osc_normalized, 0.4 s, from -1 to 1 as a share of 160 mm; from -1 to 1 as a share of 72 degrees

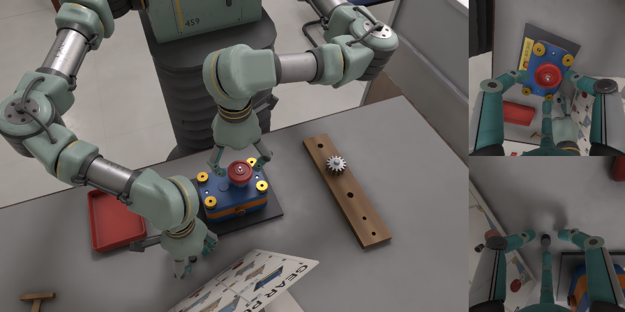R 559 -198 22, 1 0 -100, -86 51 0, 43, tips 0 -30 147, 25 14 147, -25 15 147. L 449 -46 161, 0 0 -100, 64 77 0, 66, tips 0 41 147, 36 -20 147, -36 -21 147. Base. Camera 864 -162 763, -57 15 -80, 31 95 -5

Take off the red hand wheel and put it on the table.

[-0.291, -0.157, 0.386, 0.000, 0.000, -0.317, 0.46, 0.000, 0.028, 0.001, -0.031, -0.021, -0.002, 0.027, -0.019, -0.002, 0.000, 0.000, 0.000, 0.000, 0.000, 0.000, 0.06, 0.000, 0.000, 0.000, 0.000, 0.000, 0.000, 0.000, 0.000, 0.000, 0.000, 0.000, 0.000]
